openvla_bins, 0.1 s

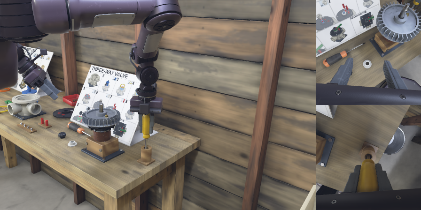R -42 90 1066, -2 94 33, 99 7 -14, 26. L -404 -44 1145, 61 69 40, 23 33 -92, 57. Base. Camera 1373, 3 -94 -33

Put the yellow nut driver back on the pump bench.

128 129 128 128 128 128 129 128 128 128 128 128 128 133 128 128 128
